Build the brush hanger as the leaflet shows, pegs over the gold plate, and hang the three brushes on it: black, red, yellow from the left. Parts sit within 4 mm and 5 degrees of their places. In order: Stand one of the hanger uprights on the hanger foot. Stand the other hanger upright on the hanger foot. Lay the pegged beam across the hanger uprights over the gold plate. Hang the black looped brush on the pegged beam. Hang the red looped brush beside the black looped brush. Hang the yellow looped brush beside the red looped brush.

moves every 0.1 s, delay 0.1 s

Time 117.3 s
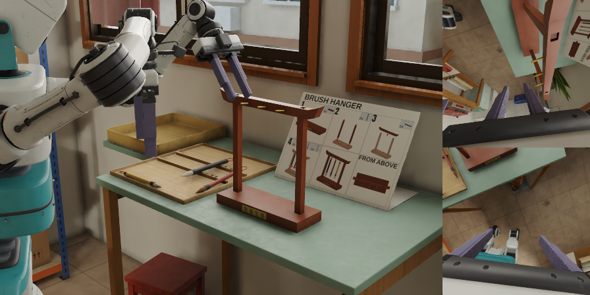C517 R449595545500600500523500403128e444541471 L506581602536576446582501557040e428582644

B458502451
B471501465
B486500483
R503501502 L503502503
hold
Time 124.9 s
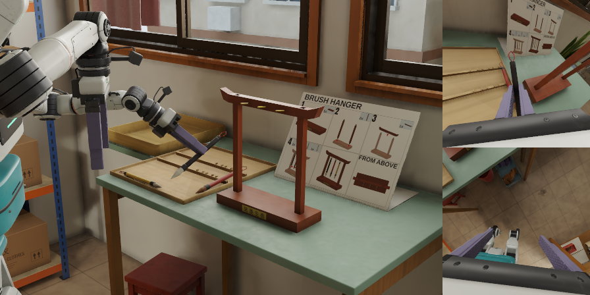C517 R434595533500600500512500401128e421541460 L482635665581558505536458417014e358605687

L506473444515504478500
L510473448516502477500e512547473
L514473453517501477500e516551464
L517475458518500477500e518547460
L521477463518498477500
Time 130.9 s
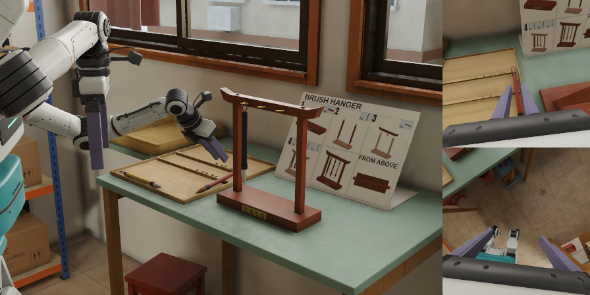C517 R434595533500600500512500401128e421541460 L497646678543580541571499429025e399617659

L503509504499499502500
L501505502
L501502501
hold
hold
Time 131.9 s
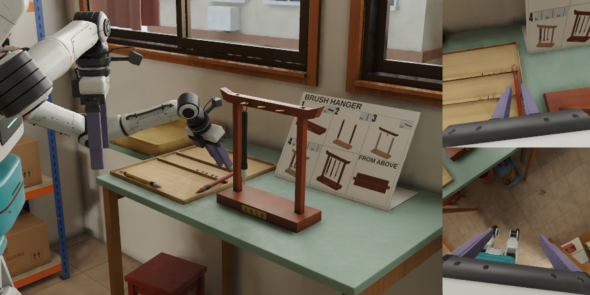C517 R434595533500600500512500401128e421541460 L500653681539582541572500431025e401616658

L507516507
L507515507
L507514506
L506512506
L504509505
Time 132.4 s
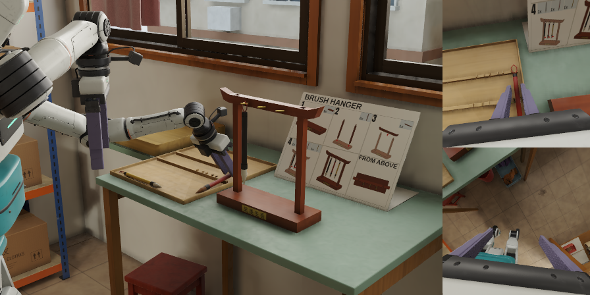C517 R434595533500600500512500401128e421541460 L504661685539582541572500431025e403616655

L503505503
hold
L501500500
L500500500500500500475
hold
hold
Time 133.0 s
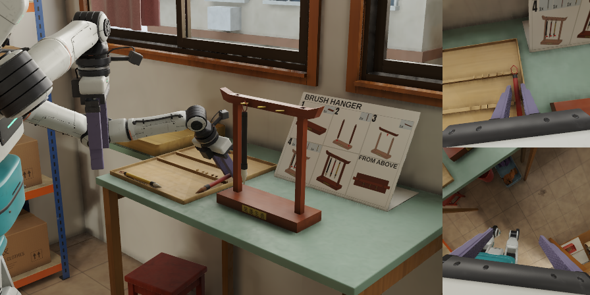C517 R434595533500600500512500401128e421541460 L504662686539582541572500431022e403616655

hold
hold
hold
L500495500
L500490500
L499481498501500499500
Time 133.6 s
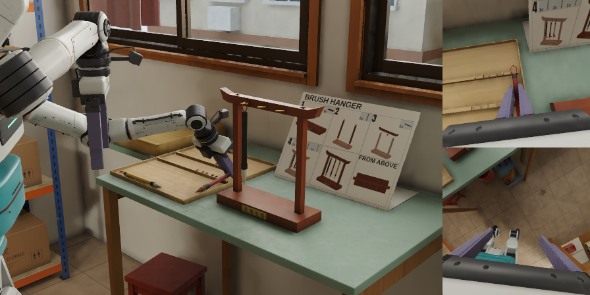C517 R434595533500600500512500401128e421541460 L504660686540582541572500430012e403615655

L495474496502500499500
L488469491503501496500
L481467484506501493500
L474468476509502489500
L470470470511502486500e468521512
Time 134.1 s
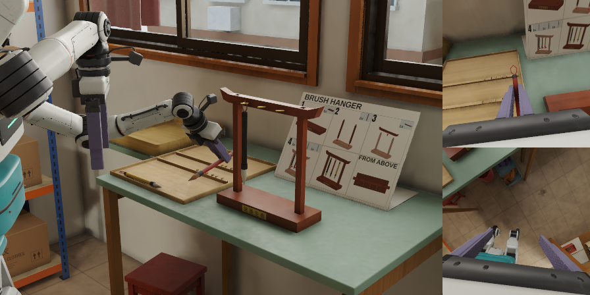C517 R434595533500600500512500401128e421541460 L496643678550573548570499429012e394619662

L470470464513502484500e470520507
L473468460515503482500e477517502
L480467456516503481500
L487467454517503480500
L497468453517503479500
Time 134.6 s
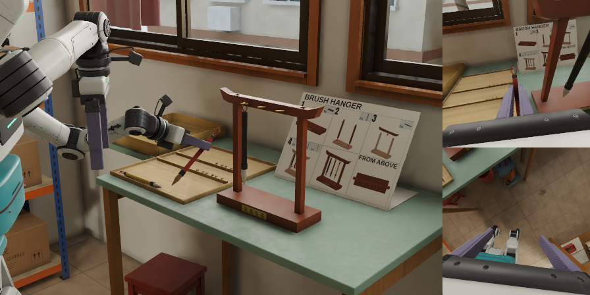C517 R434595533500600500512500401128e421541460 L484626656572536560565497424012e383628662

L506469452517503478500
L516470451517503478500
L525472450517503479500
L533475452517503480500
L538477454516503480500
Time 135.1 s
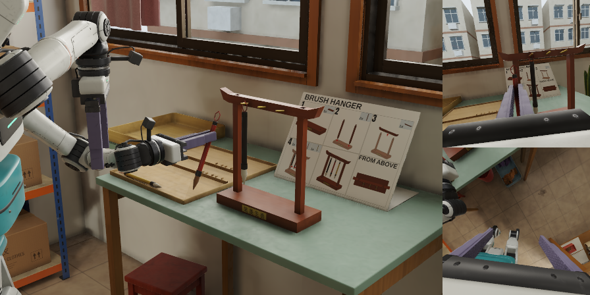C517 R434595533500600500512500401128e421541460 L494610629579485560560498420012e394632646

L542481459514503482500
L543485467513503486500
L538490479510503490500
L531494490506502494500
L520498499502501497500
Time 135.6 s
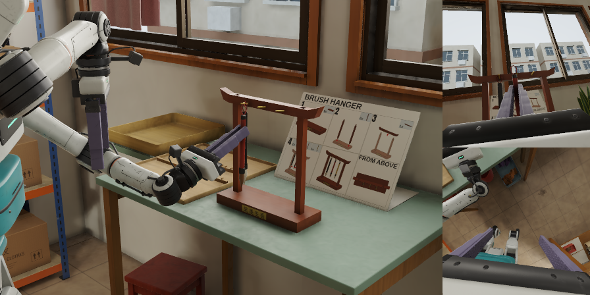C517 R434595533500600500512500401128e421541460 L515602614573453550557500418012e409625628

L511500504
L505501505
L502500504
hold
hold
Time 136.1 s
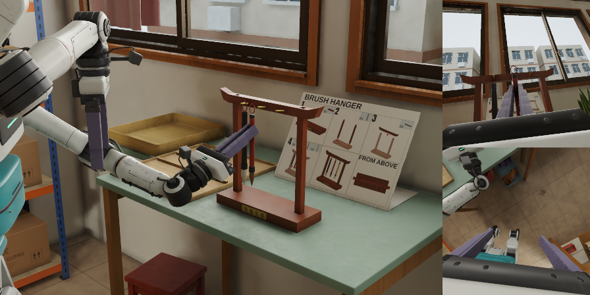C517 R434595533500600500512500401128e421541460 L518602615573453550557500418012e410623627

hold
L500501501501500500500
hold
L501500501
L503499503
L506499506
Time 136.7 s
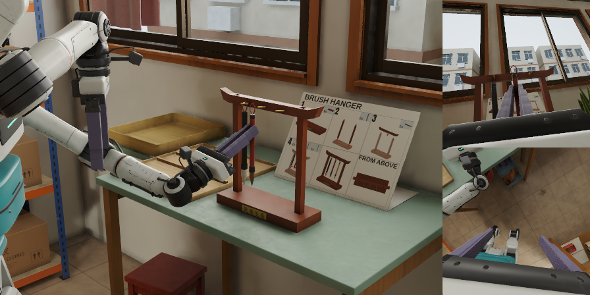C517 R434595533500600500512500401128e421541460 L519602616573453550557501418012e410623627

L508500508
L508501509500500501500
L509501510
L509502509
L507504507
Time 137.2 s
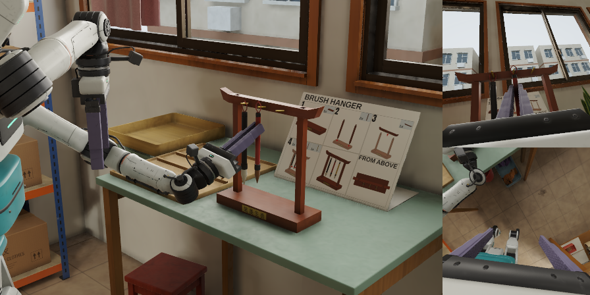C517 R434595533500600500512500401128e421541460 L523603621573453550557501418012e411621627

L505506504
L503506502
L501504501
hold
L500501500
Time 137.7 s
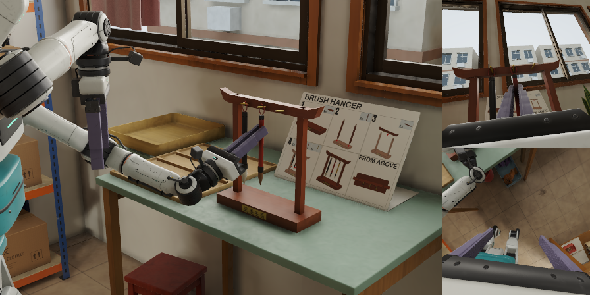C517 R434595533500600500512500401128e421541460 L525605622573453550557501418012e412621626

L500501500
hold
hold
L500500500500500500517
hold
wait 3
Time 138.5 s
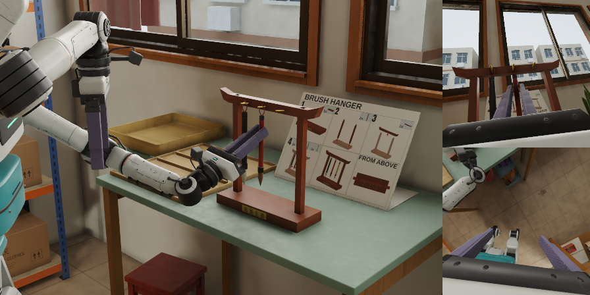C517 R434595533500600500512500401128e421541460 L525605622573453550557501418029e412621626

L497502499
L494504497
L489507494499501500500
L484509491498502500497
L479512493495505502500
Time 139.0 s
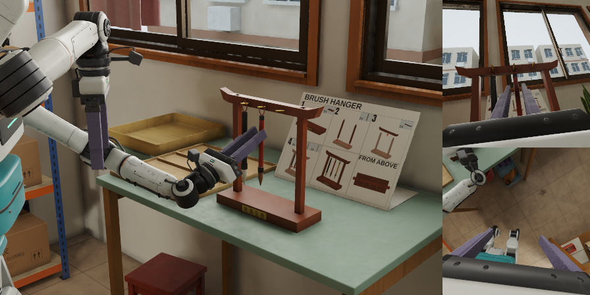C517 R434595533500600500512500401128e421541460 L521607620574454549556500417029e409624628

L475513497492509504500e480514532
L472513503487513506500e473512544
L470513508482517507500e467509550
L468513512479518509500
L467513514478517511500
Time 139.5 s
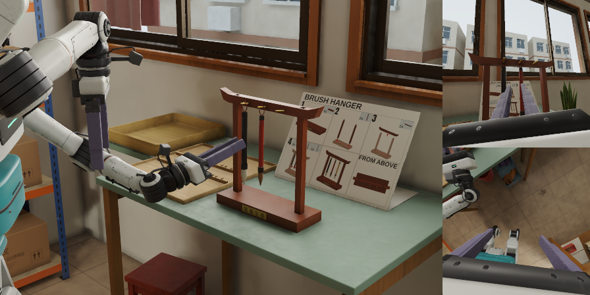C517 R434595533500600500512500401128e421541460 L506615621588474539536483408026e392630652

L467513515477515513500
L466513517477513515500
L465514519476510517500
L464515520476507518500
L463515523477503519500
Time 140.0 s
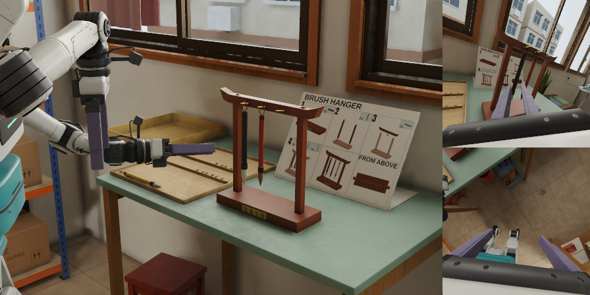C517 R434595533500600500512500401128e421541460 L489622629597509521522454414026e375623672

L463515525477500521500
L464516527477496522500
L464516529478493522500
L464515531480489522500
L465514533481486522500
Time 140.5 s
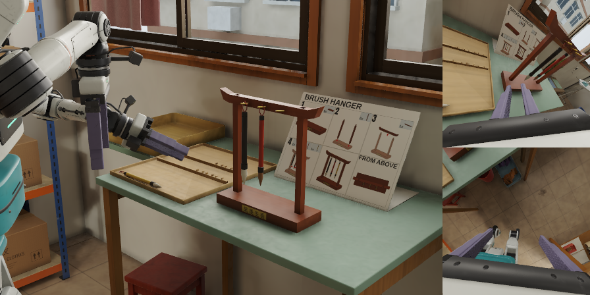C517 R434595533500600500512500401128e421541460 L468630642586550509545434440026e357601689

L467513533482482521500
L469512534483480521500
L470512534484478520500
L471511534486476519500
L473510534487474519500
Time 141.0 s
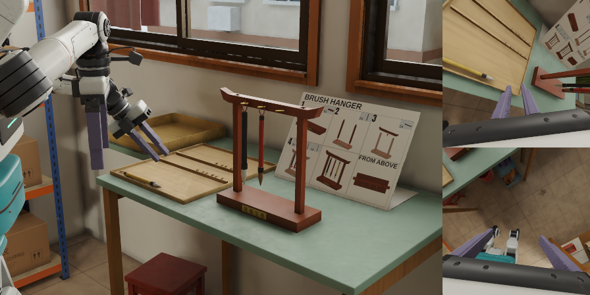C517 R434595533500600500512500401128e421541460 L448638661553584511585448489026e348583692

L475510533488473518500
L476510532488472517500
L477509532489471517500
L479510530490472516500
L481512527492474514500
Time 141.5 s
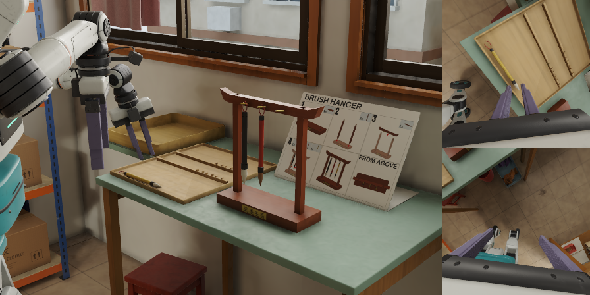C517 R434595533500600500512500401128e421541460 L434643679518598507587481545026e351586692

L485514522494478511500
L490515516496484508500
L494513509498490505500
L498510504
L499506502500499500500
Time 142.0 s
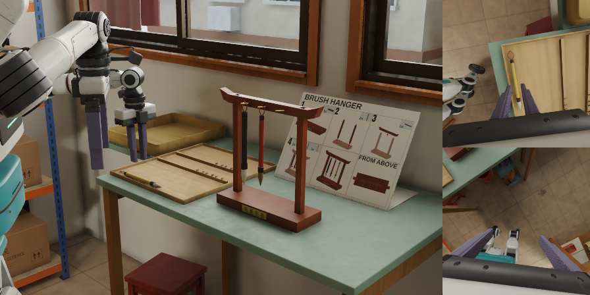C517 R434595533500600500512500401128e421541460 L428650687501600500570500572026e353589692

L500503501500500500500
hold
hold
hold
L500504500500500500495
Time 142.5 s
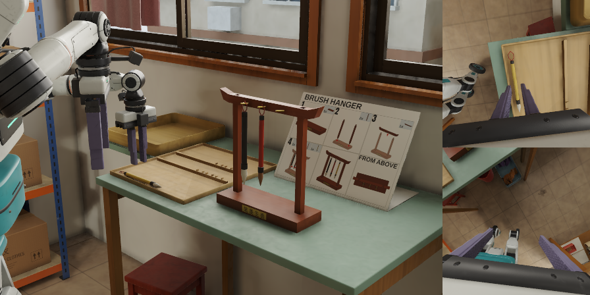C517 R434595533500600500512500401128e421541460 L428651688501600500570500572026e353589692

L500510499500500500491
L500516499
L500519500
L501518500
L500515500
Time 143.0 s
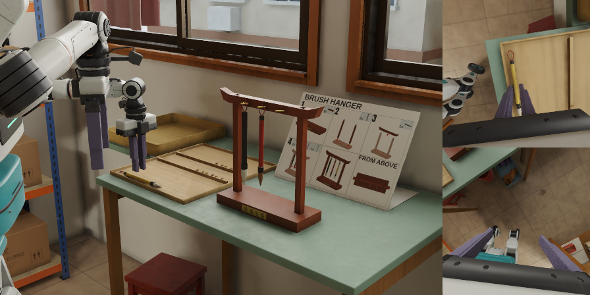C517 R434595533500600500512500401128e421541460 L429660688501600500570500572017e353591691

L500513500
L500510500e501499500
L500509499
L500507500
L500506500
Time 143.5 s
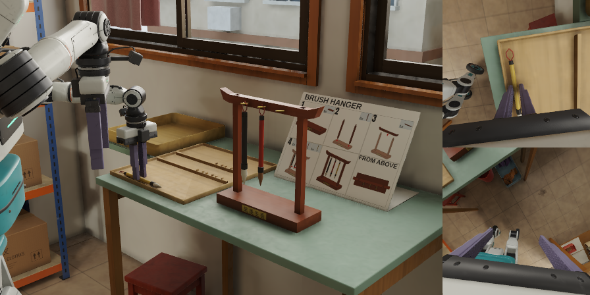C517 R434595533500600500512500401128e421541460 L428665688501600500570500572017e353592691

L501504500
L500502500
hold
L500500500
L500500500500500500483
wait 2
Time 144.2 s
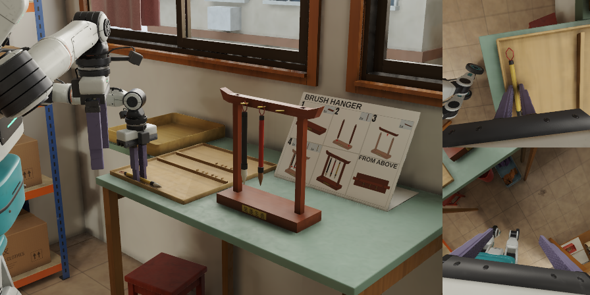C517 R434595533500600500512500401128e421541460 L429666688501600500570500572017e353592691

hold
hold
hold
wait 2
L500495500
L500490499
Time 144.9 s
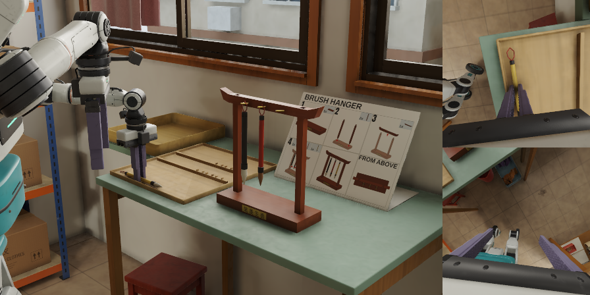C517 R434595533500600500512500401128e421541460 L428666688501600500570500572010e353592691

L501482498500501499500
L502476496500503499500
L505474491502508498500
L508477485503513495500
L512482479505518493500
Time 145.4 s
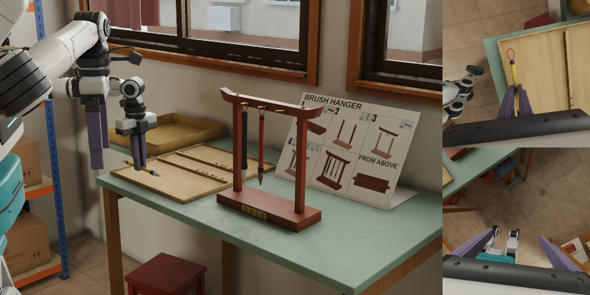C517 R434595533500600500512500401128e421541460 L431654684505600502578494563010e353589692

L517486473506523491500
L520489469506525490500
L521490467506526490500
L522490466507526489500
L523490465508525488500
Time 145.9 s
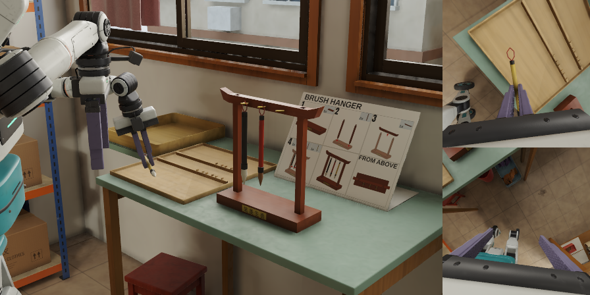C517 R434595533500600500512500401128e421541460 L442647667526596508594473519010e355591691

L525488465509525487500
L527487464509524487500
L529487464510523487500
L531486463511523486500
L533485462512521485500
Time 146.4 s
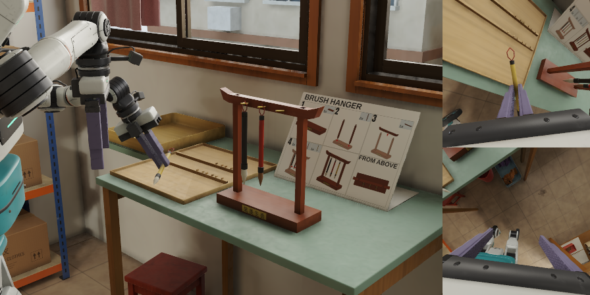C517 R434595533500600500512500401128e421541460 L457640647552585508582452470010e365599688

L536484462513519484500
L538484462515517483500
L540483462516515482500
L542481463518512482500
L544481464520509483500
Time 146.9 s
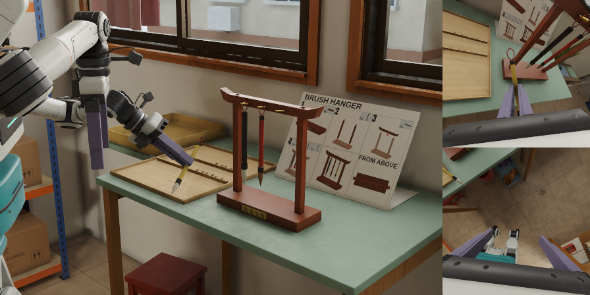C517 R434595533500600500512500401128e421541460 L476632629576564509554446435010e378608680

L545481466521505483500
L546481469522502484500
L546481472523498485500
L545482474524495487500
L543483477524492489500
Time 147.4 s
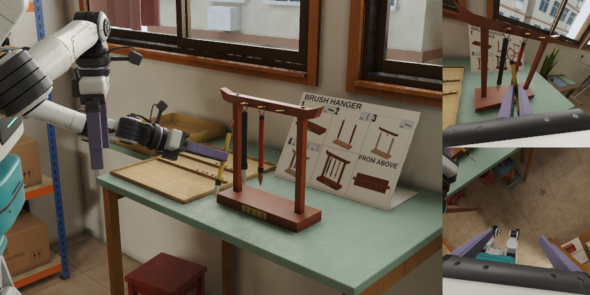C517 R434595533500600500512500401128e421541460 L502621611591533527538467414010e401614659

L542483480523489490500
L539485485521488492500
L535487490518488495500
L529491498513491497500
L523494504509494498500
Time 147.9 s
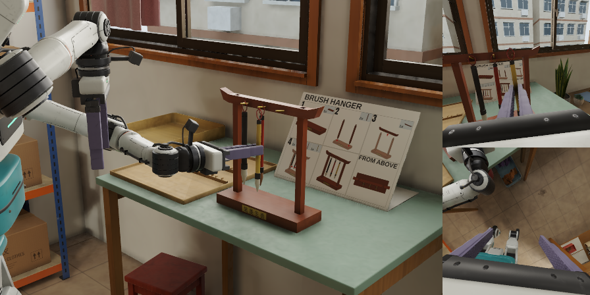C517 R434595532500600500512500401128e421541460 L525612602584503554554497416010e419607623

L515498507505496499500
L508501507
L503502506
L501502504
hold
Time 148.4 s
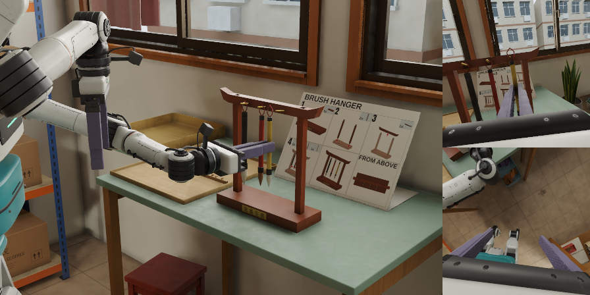C517 R434595533500600500512500401128e421541460 L529611604583499556556500417010e420606619

hold
hold
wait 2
L501500501
hold
hold
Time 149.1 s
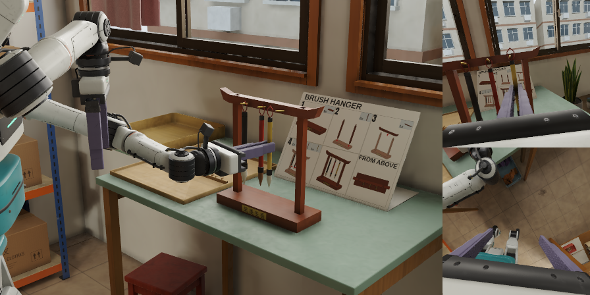C517 R434595533500600500512500401128e421541460 L529612605582500557557500418010e420606619

hold
L502500502
L504501505
L508501508499500501500
L510501510
L511503510
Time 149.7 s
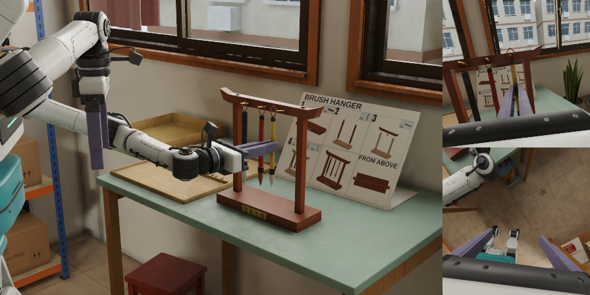C517 R434595533500600500512500401128e421541460 L532612608582501557557500418010e421605619

L510505509
L507505506
L504506504
L501505502
L500503500
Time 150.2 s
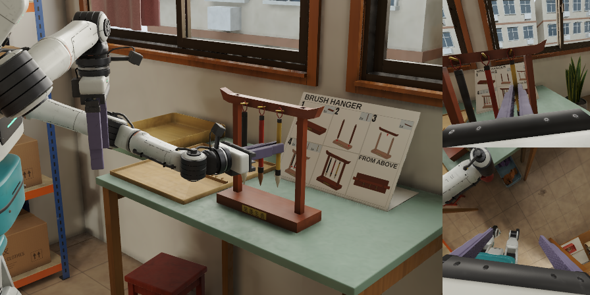C517 R434595533500600500512500401128e421541460 L536615611582501557557500418010e421605618

L500502500
hold
hold
L500500500500500500517
hold
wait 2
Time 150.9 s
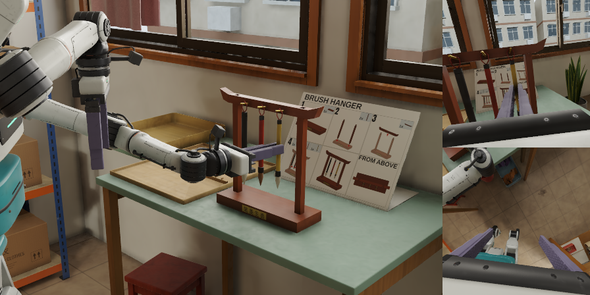C517 R434595533500600500512500401128e421541460 L536615611582500557557500418018e421605618

hold
hold
L499500500
L497500498
L492500495
L488500492
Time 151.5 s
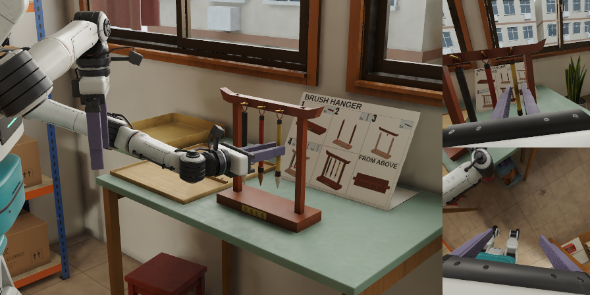C517 R434595533500600500512500401128e421541460 L535615610582501557557500418027e421605619

L483500488500500500504
L479500484
L476500480500500500511
L474499477e499503498
L475500477500499500516
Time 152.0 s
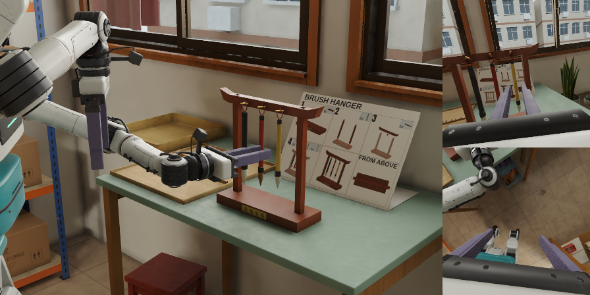C517 R434595533500600500512500401128e421541460 L522615600583501556556500417038e419609621

L479500480
L484500484500500500503
L490500489
L494500494
L497500497
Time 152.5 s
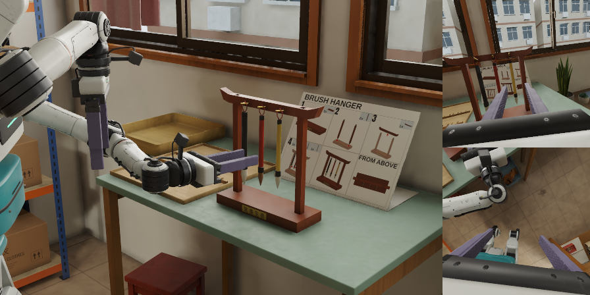C517 R434595533500600500512500401128e421541460 L514615593583501556556500417048e419610618

hold
hold
hold
hold
hold
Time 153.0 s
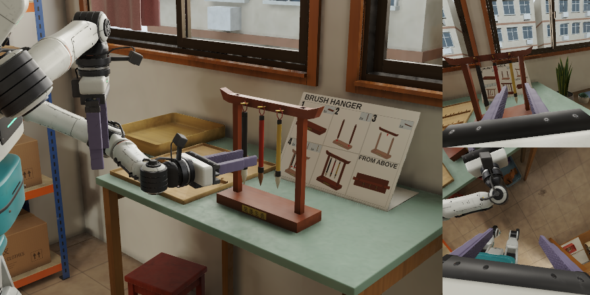C517 R434595533500600500512500401128e421541460 L514615592583501556556500417048e419610618

hold
hold
hold
hold
hold
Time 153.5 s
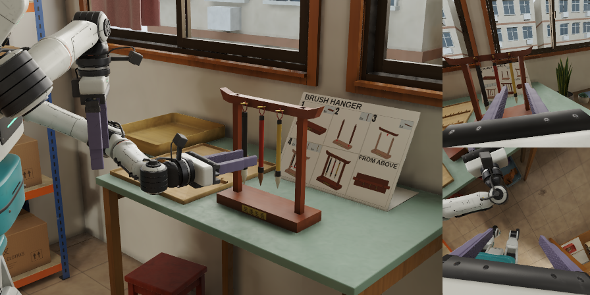C517 R434595533500600500512500401128e421541460 L514615592583501556556500417048e419610618

done
